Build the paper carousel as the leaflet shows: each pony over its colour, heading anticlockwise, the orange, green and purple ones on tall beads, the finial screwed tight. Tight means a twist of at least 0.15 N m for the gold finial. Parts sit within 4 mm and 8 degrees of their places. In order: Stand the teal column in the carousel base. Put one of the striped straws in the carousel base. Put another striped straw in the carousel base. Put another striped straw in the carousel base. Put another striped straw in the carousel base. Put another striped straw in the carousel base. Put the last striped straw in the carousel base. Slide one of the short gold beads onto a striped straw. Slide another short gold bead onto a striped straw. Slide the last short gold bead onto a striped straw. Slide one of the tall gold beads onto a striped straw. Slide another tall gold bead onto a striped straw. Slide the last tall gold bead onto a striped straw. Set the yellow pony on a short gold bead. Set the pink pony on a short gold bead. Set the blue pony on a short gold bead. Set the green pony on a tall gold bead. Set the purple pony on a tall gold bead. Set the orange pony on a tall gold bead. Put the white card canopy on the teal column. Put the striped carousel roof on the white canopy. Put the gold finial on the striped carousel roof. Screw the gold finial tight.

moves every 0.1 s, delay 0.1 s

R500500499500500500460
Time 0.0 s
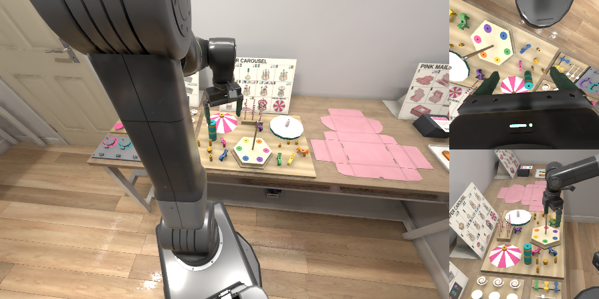C550 R498609378500600500407500463110e477506300

R499498501500500500460
R498495503500501500460
R496502506500502500500
R494516510500503500467
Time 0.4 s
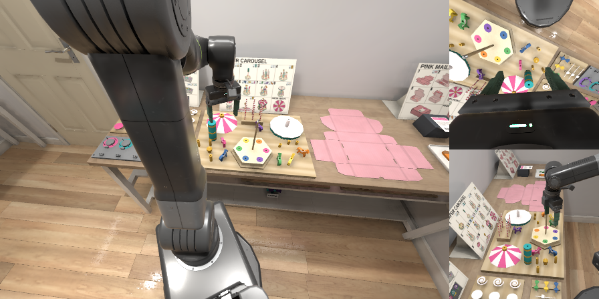C550 R498608379500600500407500464078e477506300

R491528517500506500500
R487534525500508500500
R483528533500509500500
R479516541501510500500
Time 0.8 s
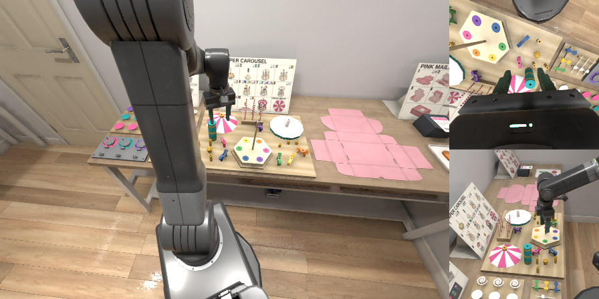C550 R494620388500600499404500473056e476509311

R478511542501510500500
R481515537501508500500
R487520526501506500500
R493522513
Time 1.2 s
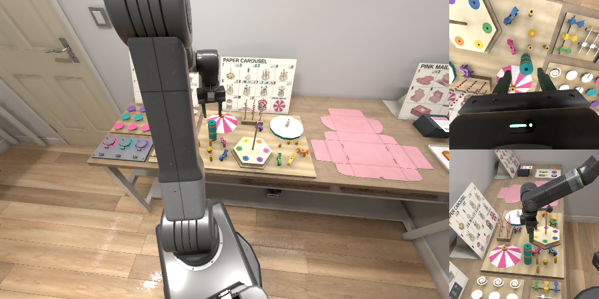C550 R486627405500600500401500486056e474515328

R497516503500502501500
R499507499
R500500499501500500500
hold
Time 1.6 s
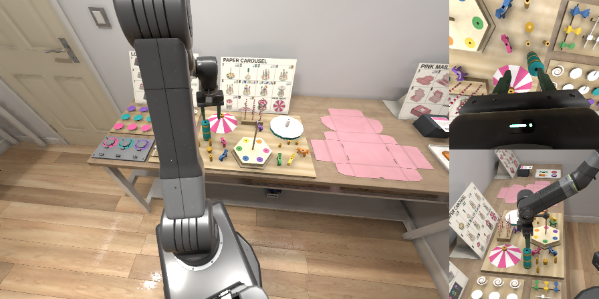C550 R484632407500600500401500489056e473518334

hold
hold
R499495499
R496491499
R489493499
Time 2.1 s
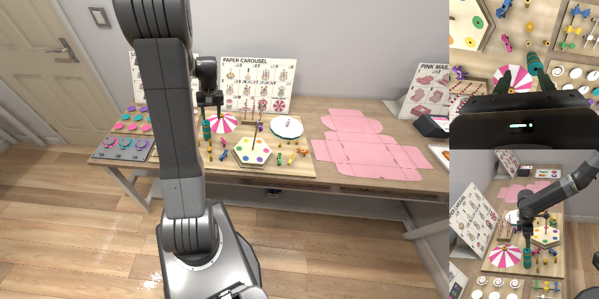C550 R484632407500600500401500488056e473518334

R483498499
R484504500
R489507500
R495505499
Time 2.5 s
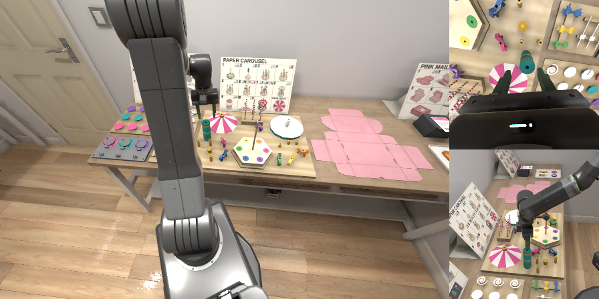C550 R479631408500600500401500488056e470517333

hold
hold
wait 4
R500499498
hold
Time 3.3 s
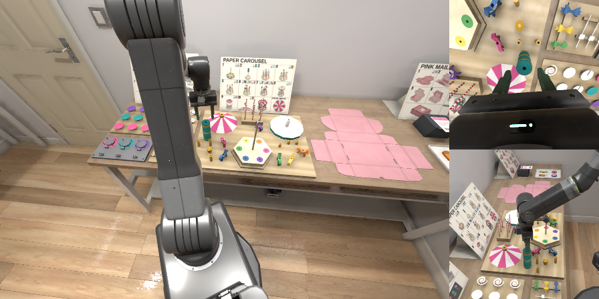C550 R477632408500600500401500488056e470518334

hold
hold
R500508499
R500517499
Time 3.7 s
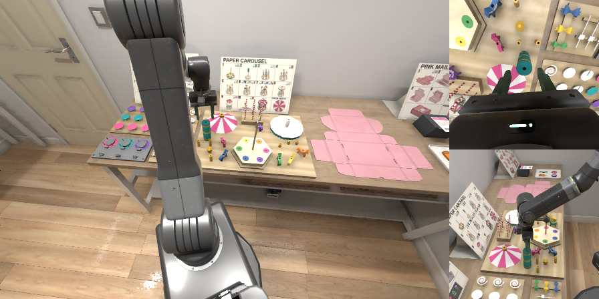C550 R477632408500600500401500488056e470518334

R499519499
R499514499
R500507499
hold
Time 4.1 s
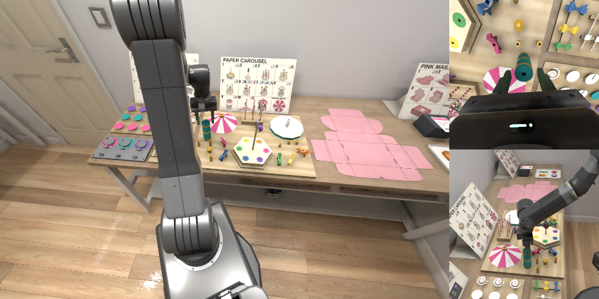C550 R477640408500600500401500488056e469520338

hold
R500499498500500500479
hold
hold
hold
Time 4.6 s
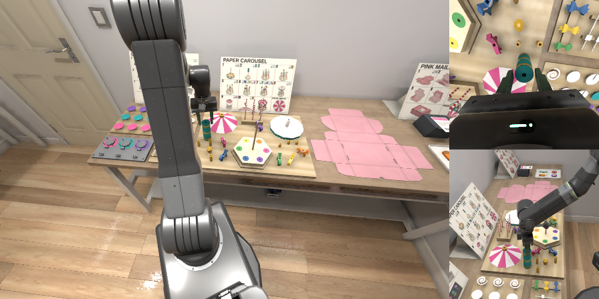C550 R477640407500600500401500488039e469520338

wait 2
R500498499
R500487499
R501474499
R505460497
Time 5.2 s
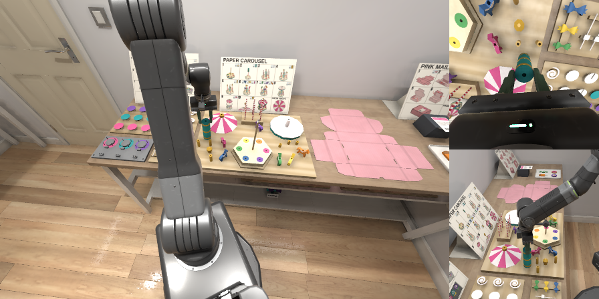C550 R477636407500600500401500488039e469520337

R510452495
R517449491
R523451488
R529455486
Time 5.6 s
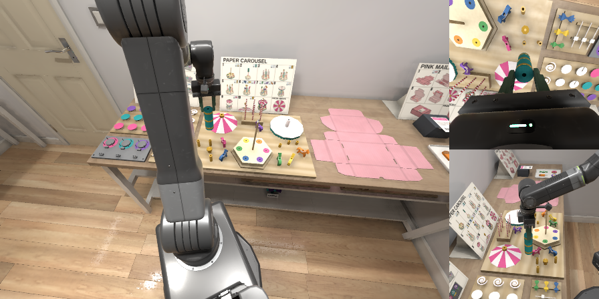C550 R483616405500600501401500488039e472514326

R533459484
R537463482
R540467481
R542470480
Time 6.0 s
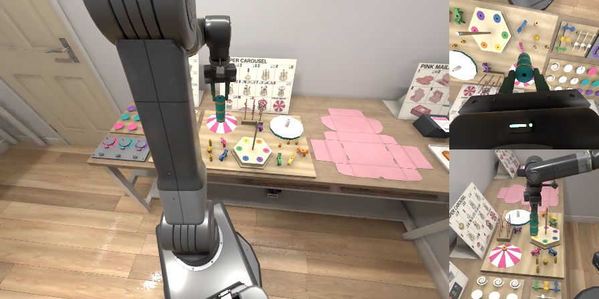C550 R497599398500600501401500488039e477510314

R543472479
R544474479
R545476479
R544480479
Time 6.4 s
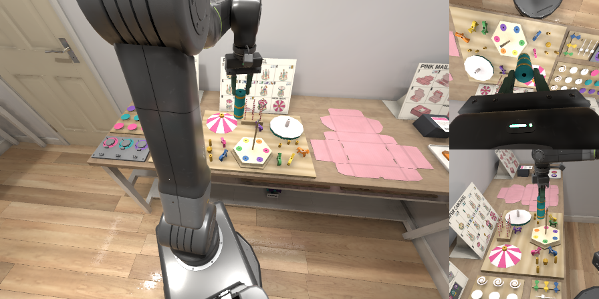C550 R516588389499600501401500488039e480508307

R540485481
R529495486
R518504491
R508505495
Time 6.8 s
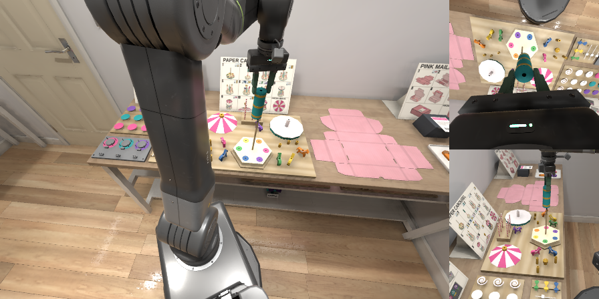C550 R531583382500600500401500488039e483507304

hold
hold
hold
hold
hold
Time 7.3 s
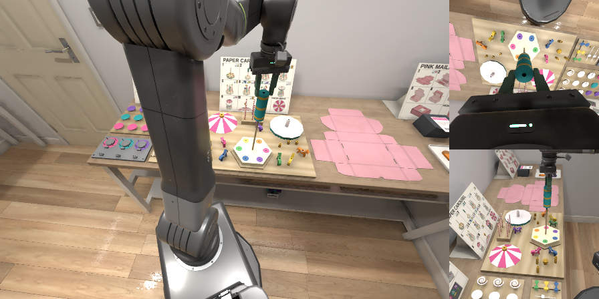C550 R533584381500600500401500488039e484508304

R498500500
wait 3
R499500499
R499502499
R499504499
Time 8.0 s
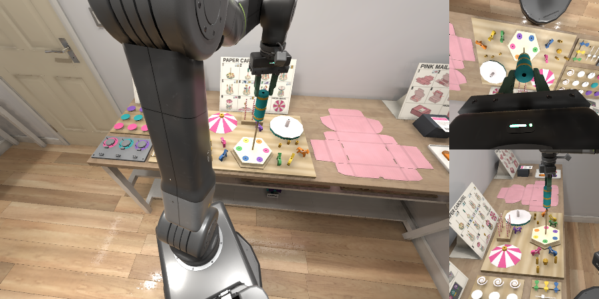C550 R532584381500600500401500488039e484508304

R499504499
R499504499
R499504499
R500504499
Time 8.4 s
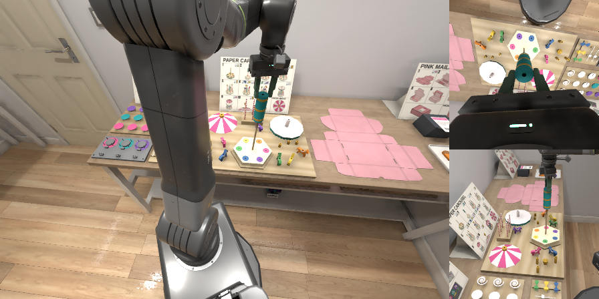C550 R532586381500600500401500488039e484508305

R500504499
R499503499
hold
R499500499
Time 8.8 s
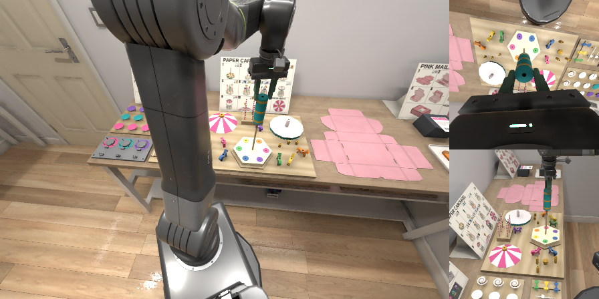C550 R532588381500600500401500488039e484508305

hold
hold
R499510500
R499521500
R499529500
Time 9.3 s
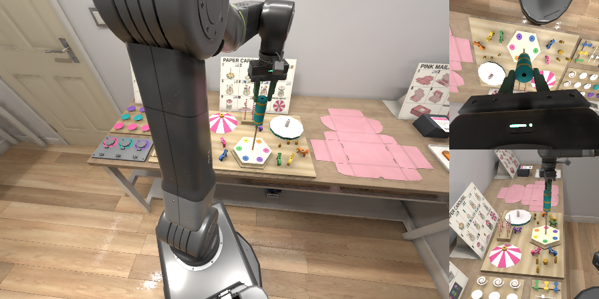C550 R532591381500600500401500488039e484508306

R499532499
R499534499500500500500
R499534499
R499534500
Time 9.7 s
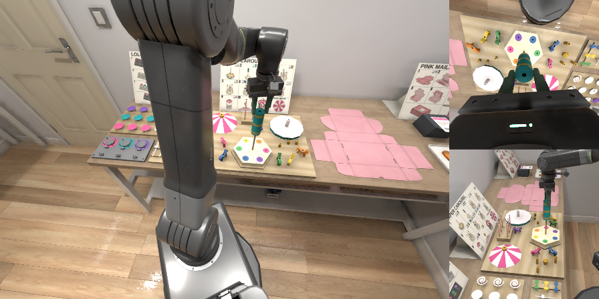C550 R532606381500600500401500488039e486509310

R499535499
R499535499
R499534499
R499531500
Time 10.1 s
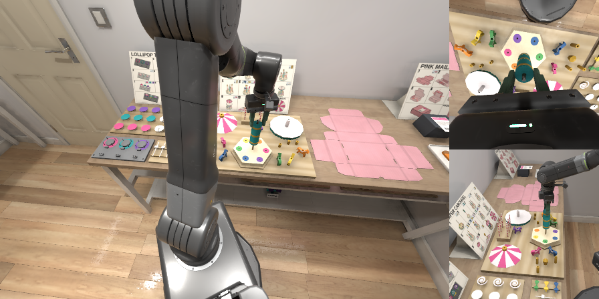C550 R532621381500600500401500488039e489511316

R499527499
R499519499
R499512499500500500515
R499505500500500500510
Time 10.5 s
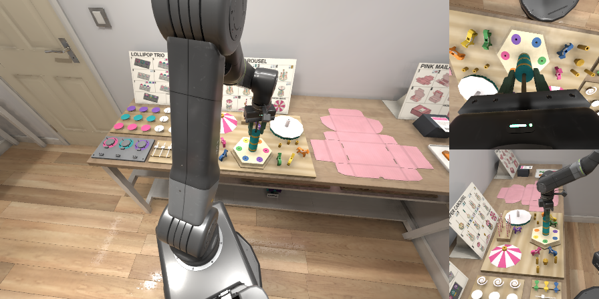C550 R532632381500600500401500488039e491514323

hold
hold
R500500499
hold
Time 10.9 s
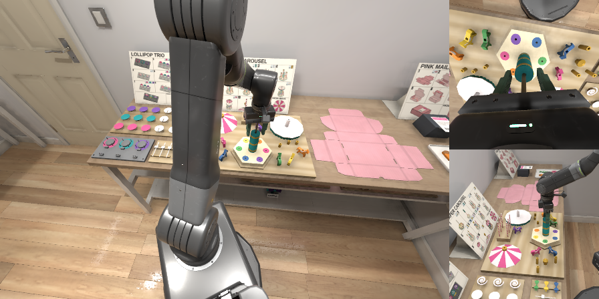C550 R532633381500600500401500488049e492514324

hold
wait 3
R499487500
R499476502
R500471512
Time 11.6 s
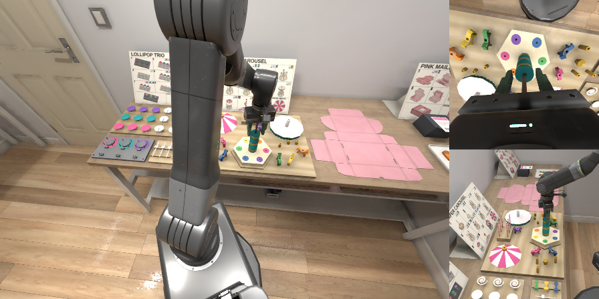C550 R532631381500600499401500488049e491514323

R502474525500500500469
R503481539
R504488548
R505495552
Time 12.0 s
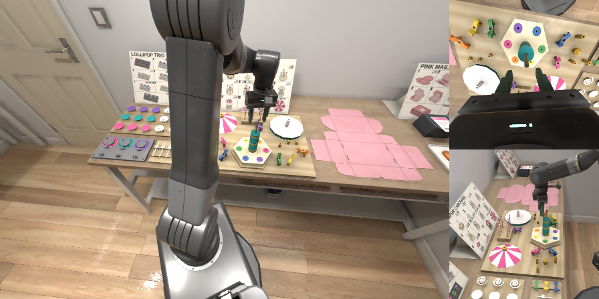C550 R533620392500600500401500488049e491514325

R505500553
R504503553
R504505553
R504509551
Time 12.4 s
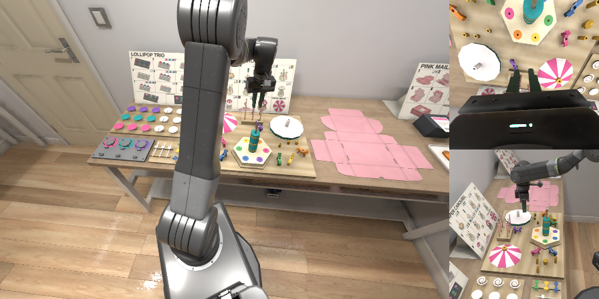C550 R536620415500600499401499488018e495524341

R504512546
R503515532
R502515518
R500509507
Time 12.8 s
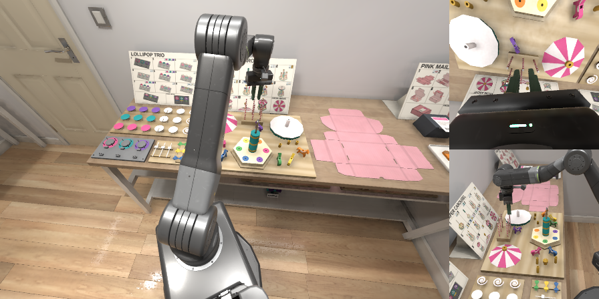C550 R538625434500600499401499488018e497537356

hold
hold
R500499498501500500500
hold
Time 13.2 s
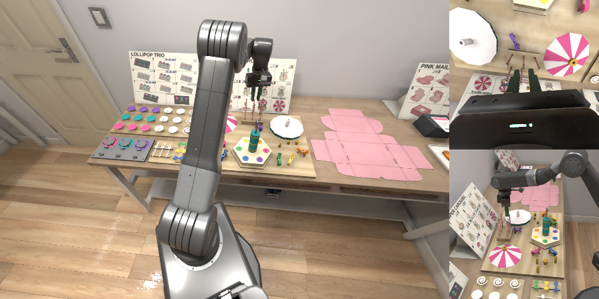C550 R538628436500600499401500488018e498539358

hold
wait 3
R500498498
hold
hold
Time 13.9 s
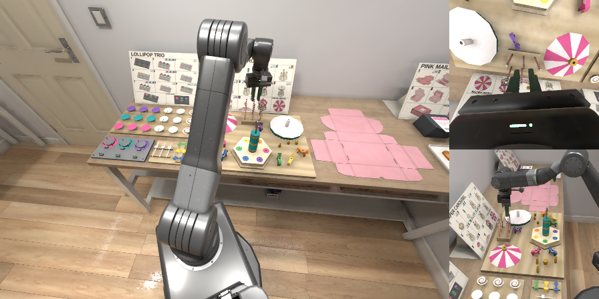C550 R538628436500600500401500488018e498538358

hold
R500506499
R500514498
R500519498
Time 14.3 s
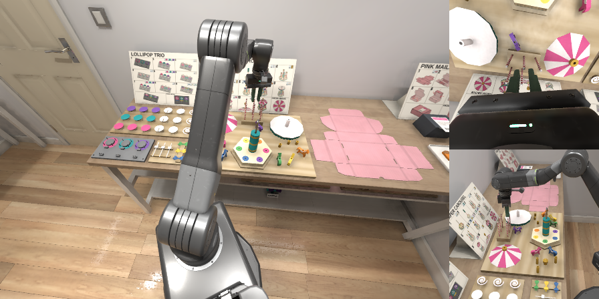C550 R539629436500600500401500488018e498539358

R499519498
R499515499
R499510499
R500504499
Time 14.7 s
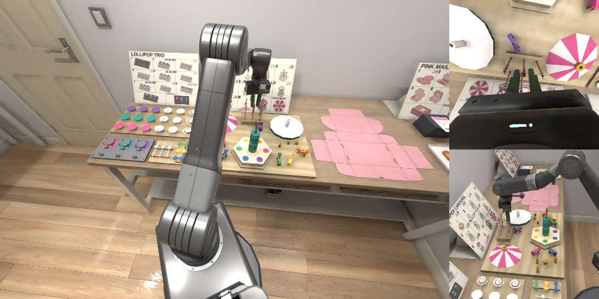C550 R538637436500600500401500488018e499541360

hold
hold
R499499499500500500488
hold
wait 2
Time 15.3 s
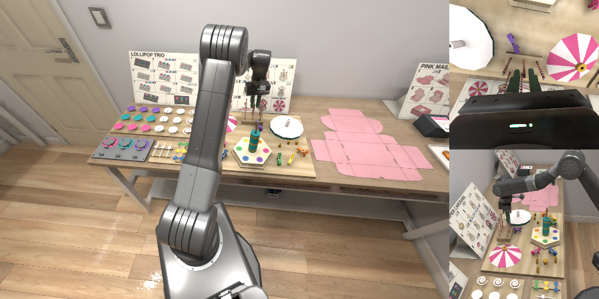C550 R538638436500600500401500488018e499541361

hold
hold
R500494498
R500484498
R501474498
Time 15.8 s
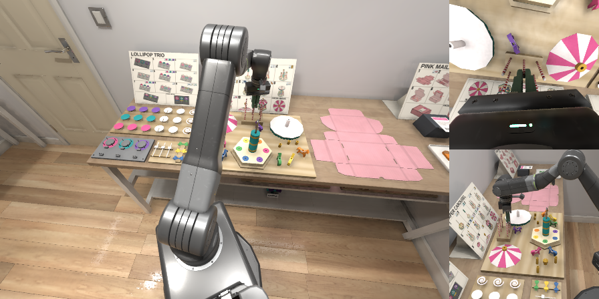C550 R538637436500600500401500488005e499541360

R502468497
R508468489
R517470479
R524476468
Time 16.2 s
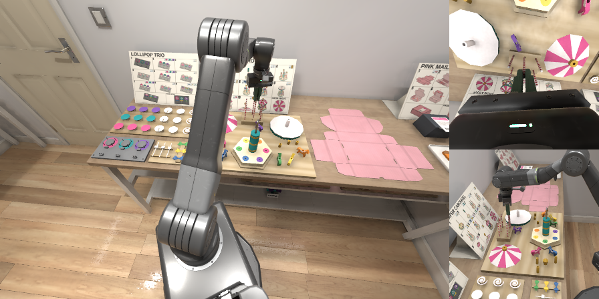C550 R540625434500600500401500488005e499537356

R527483460
R524489454
R517493450
R510496448
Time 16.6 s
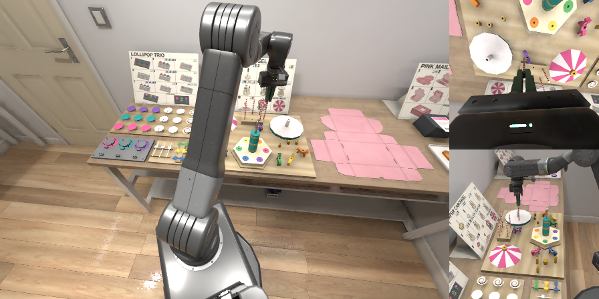C550 R551618418499600500401499488005e502528345

R505497446
R500499446
R494501446
R487503448
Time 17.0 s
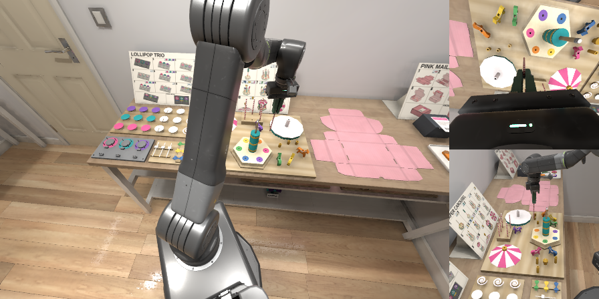C550 R553617395500600501401500488005e500519330

R480505451
R475509456
R473515461
R477519471
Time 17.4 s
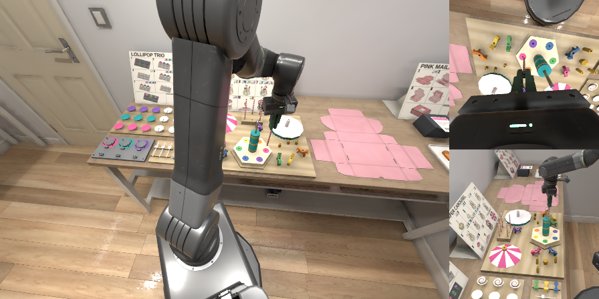C550 R545620375500600500401500488005e493512316

R486521484
R494516493
R498507498
hold
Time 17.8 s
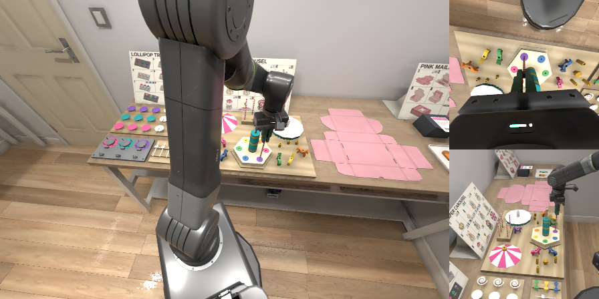C550 R539628367500600500401500488005e491510313

hold
hold
R499500500
hold
R499500500
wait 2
R499501499
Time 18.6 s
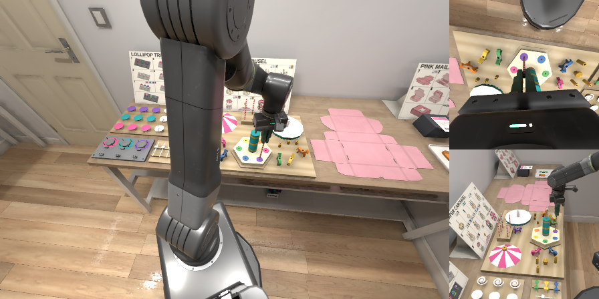C550 R539628367500600500401500488005e492511313

R499503499
R499504499
R499504500
R500504500
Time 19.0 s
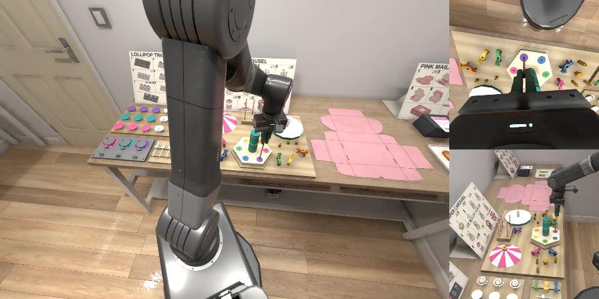C550 R539630367500600500401500488005e492511314

R500504500
R499504499
R499505499
R499505499
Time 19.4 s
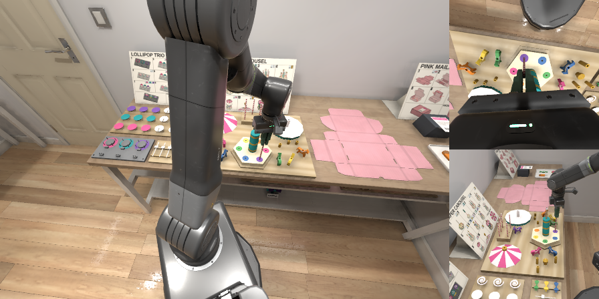C550 R539632367500600500401500488005e493511315

R499504499
R499504500
R499504500
R499505499
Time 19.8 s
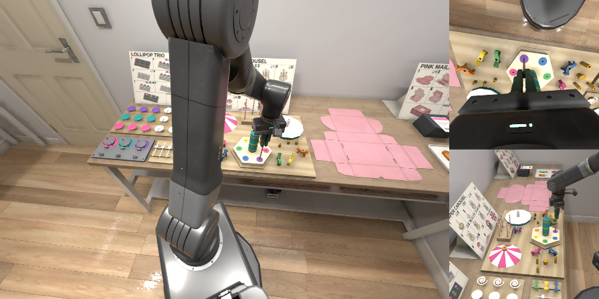C550 R539634367500600500401500488005e493512317

R499505499
R499503499500500500515
R499501499500500499510
hold
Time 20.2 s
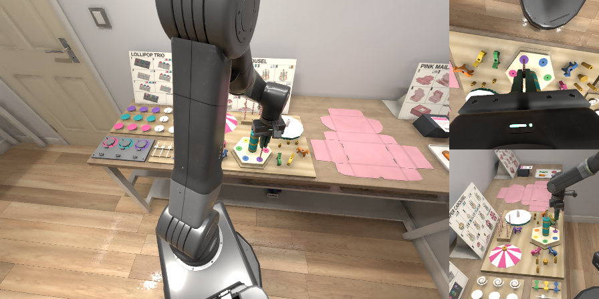C550 R539636367500600500401500488005e494512318

hold
R500499500
hold
hold
